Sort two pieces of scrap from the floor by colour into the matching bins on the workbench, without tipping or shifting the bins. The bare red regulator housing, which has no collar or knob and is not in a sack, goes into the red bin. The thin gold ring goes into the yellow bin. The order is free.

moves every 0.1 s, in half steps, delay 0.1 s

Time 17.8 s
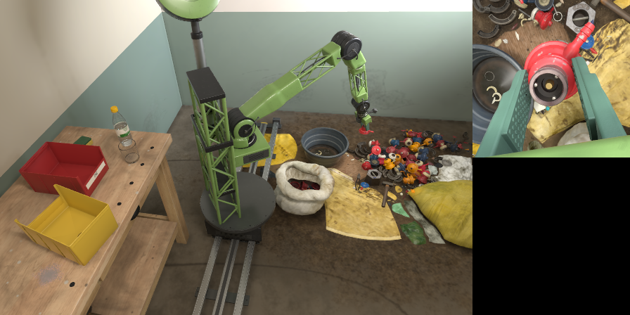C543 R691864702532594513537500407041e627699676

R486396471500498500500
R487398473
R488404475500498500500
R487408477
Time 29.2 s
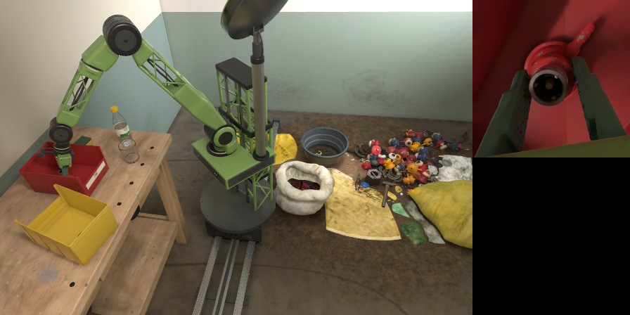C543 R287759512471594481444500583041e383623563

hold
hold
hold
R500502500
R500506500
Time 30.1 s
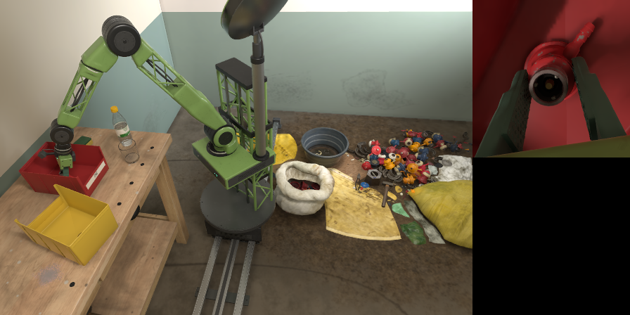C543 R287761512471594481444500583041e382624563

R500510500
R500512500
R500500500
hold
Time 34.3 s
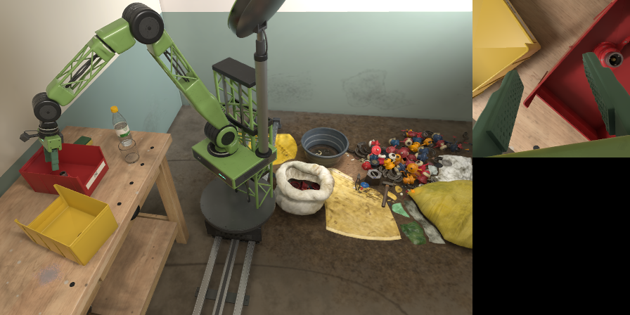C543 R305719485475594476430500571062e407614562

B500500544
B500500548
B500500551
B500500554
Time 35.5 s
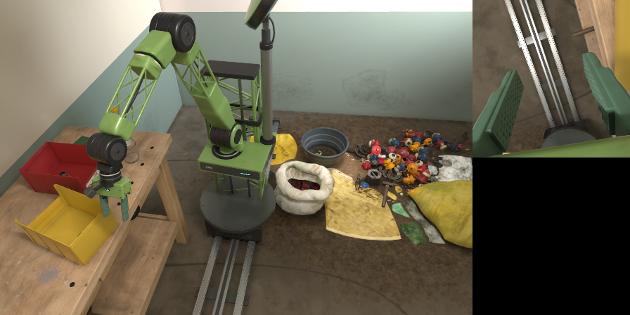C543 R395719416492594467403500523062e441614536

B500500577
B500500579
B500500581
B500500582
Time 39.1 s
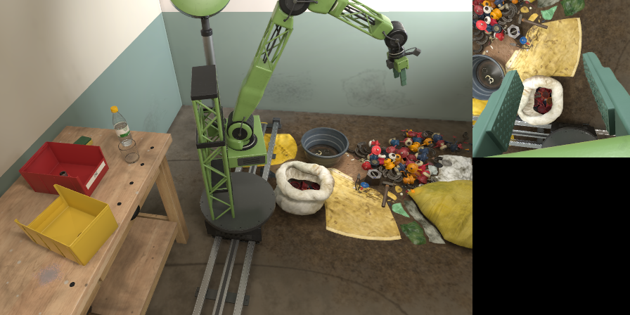C543 R677719606534594504512500401062e550614608

B500500518
B500500514
B500500510
B500500505
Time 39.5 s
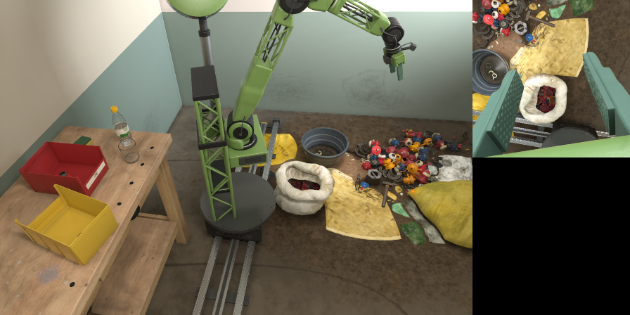C543 R677719615534594506516500401062e549614612

hold
hold
hold
hold
R507532505500500500492
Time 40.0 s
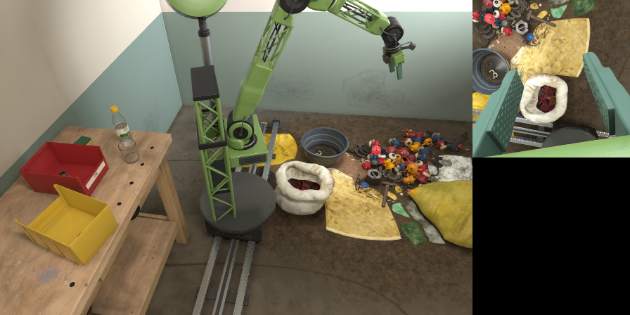C543 R677719616534594506517500401062e549614612

R516568512
R523592517
R522598520500498500500
R525604520
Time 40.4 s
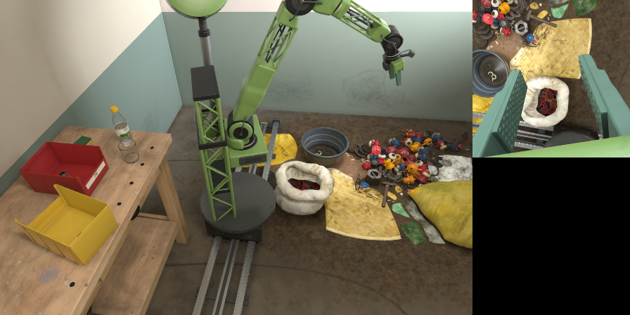C543 R681734619534594506517500401054e561619613

R524604519
R522602520
R524602519500500500500
R524606519
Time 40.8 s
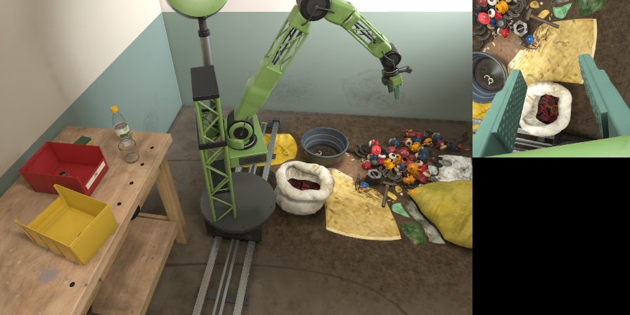C543 R686757623534594506517500402054e576627616

R524604519
R525602520
R524602519
R524604519
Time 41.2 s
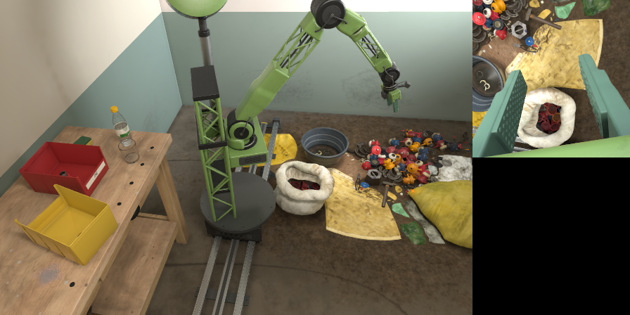C543 R692781627533594506518500402054e593639619

R522604520
R523604521503504501500
R525602520504506500500
R526604518503506498500
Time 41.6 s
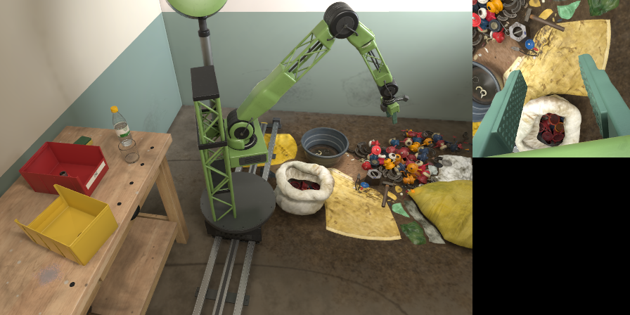C543 R697804632533594507516501401054e609654622

R524602519503506496500
R525602520503508496500
R527602519503512496500
R526602518500512496500
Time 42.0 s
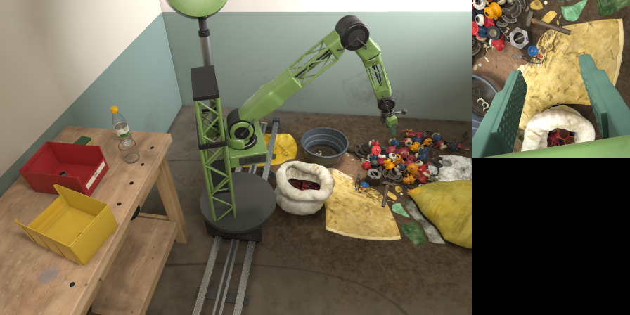C543 R703827636535593507510503401054e623671627

R524598519500512496500
R521580513498512497500
R517562509496510497500
R514552508497508499500
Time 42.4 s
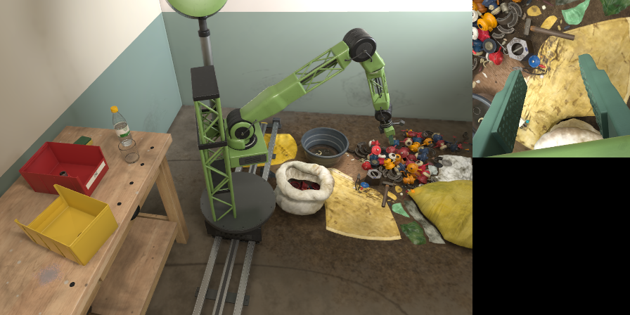C543 R707847639538592503501503400054e633687631

R516560512497508499500
R520580512495512498500
R524596514493516499500
R525604516491516500500
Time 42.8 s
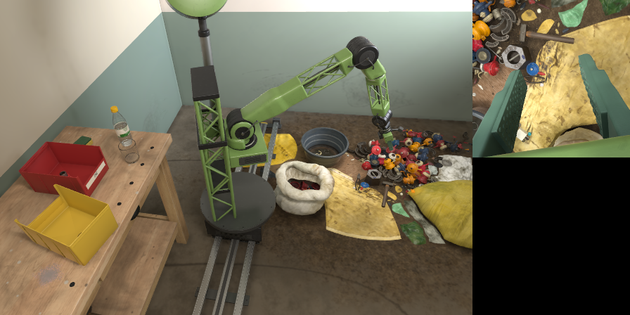C543 R711863642539592497493500400054e640703637

R525602516491516500500
R525604516494516501500
R524602514494516501500
R523602517495516503500
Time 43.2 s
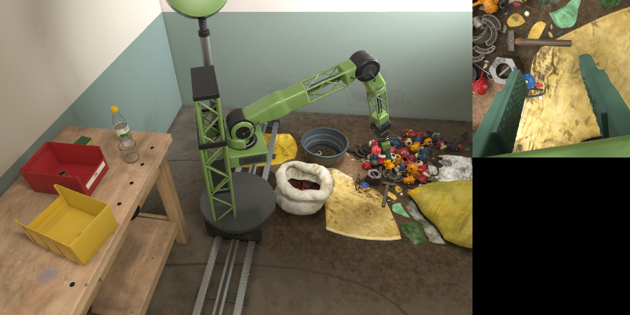C543 R716887645537592487481494402054e648726645

R521604518495514503500
R519604514497514504500
R517606514500514504500
R517606514500514504500
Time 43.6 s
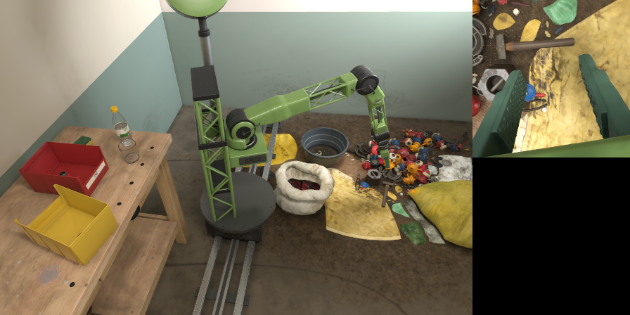C543 R721910649532593480470490405054e652750650

R515606515502512503500
R513606511504510503500
R511608508504510503500
R509608509505508502500
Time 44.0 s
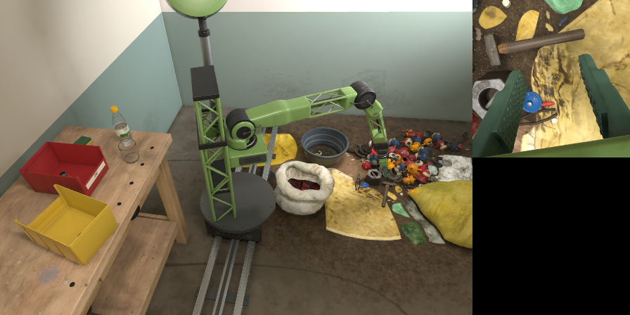C543 R724934651526594479462490408054e653776652

R507608508505506502500
R506608506507506501500
R505608504508504498500
R505604504507502496500
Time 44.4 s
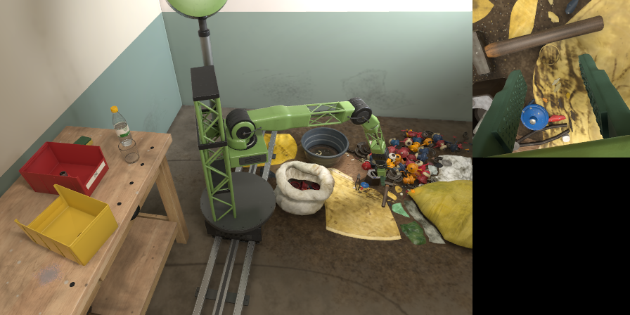C543 R725958653524595482457494410054e651802650

R504598503506500494500
R503580501505498493500
R503558501503498494500
R503528501503498496500
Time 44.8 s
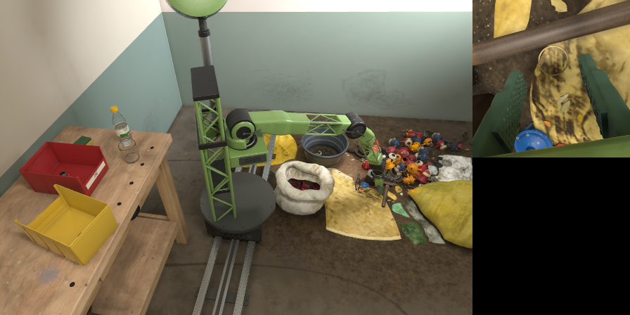C543 R725978654527595486457499410054e647822649

hold
hold
hold
R500500500
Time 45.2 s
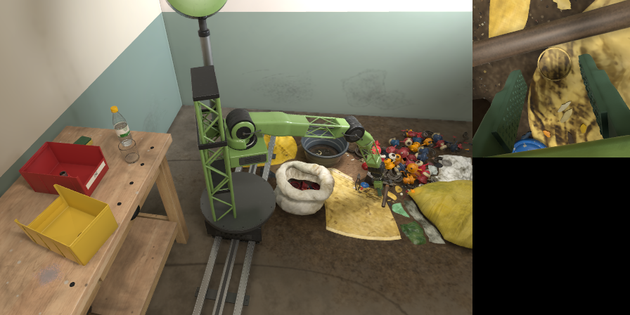C543 R725980654528595487458500409054e647823648

R502504499
R503510498
R505510497
R504508495
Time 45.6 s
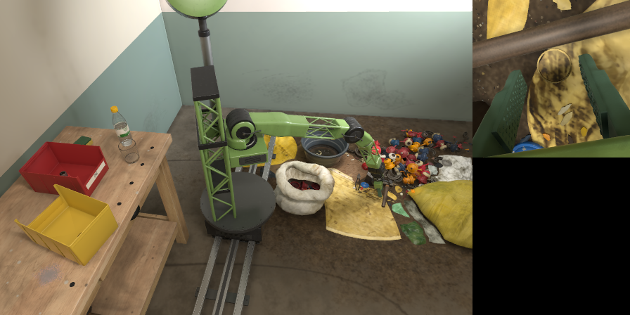C543 R726982653528595487458500409054e646825648

R503510496
R503512496
R503510498
R503510498
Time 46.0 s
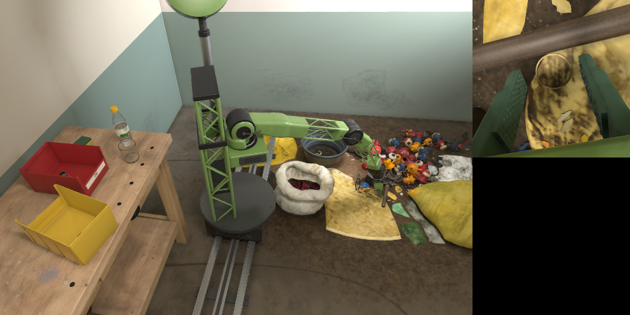C543 R727984653528595487458500409054e645828647

R503510498
R503510498
R503510498
R502512499
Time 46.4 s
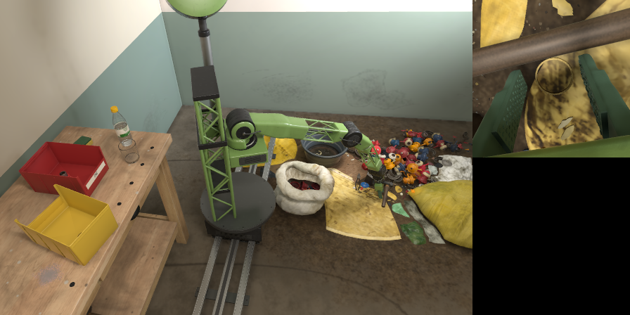C543 R727986652528595487458500409054e644832646

R502510499
R502510499
R500500500
hold
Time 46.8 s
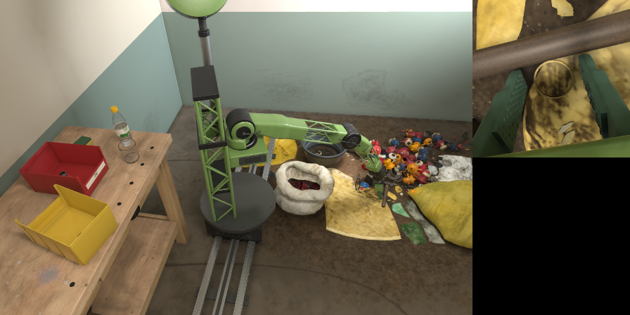C543 R728987652528595487458500409054e644833646

hold
hold
hold
hold
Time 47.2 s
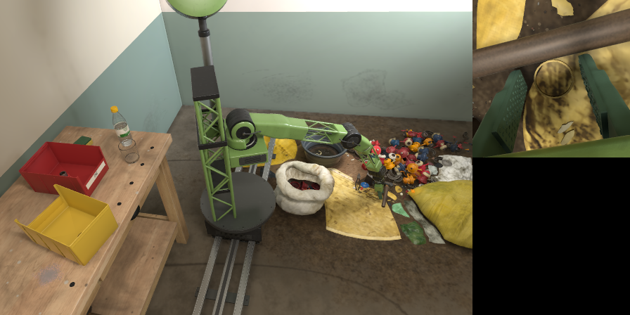C543 R728987652528595487458500409054e644834646

R502502499500500500476
R502504499
R502506499
R502506499
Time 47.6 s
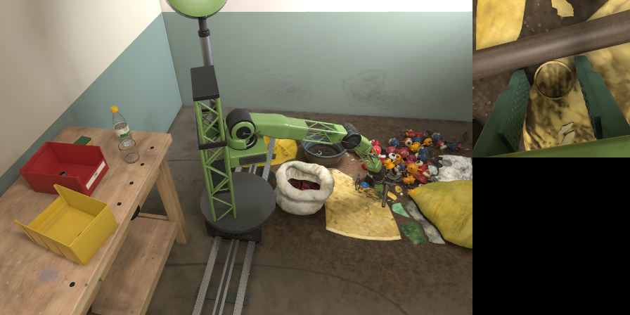C543 R728988652528595487458500409038e643835646

hold
hold
hold
hold
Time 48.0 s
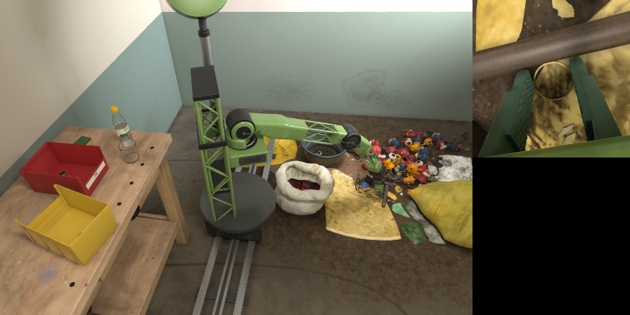C543 R728988652528595487458500409037e643835646

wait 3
R497480499499502503500
R497454499497502506500
R500424500496502509500
R496408497494504510500
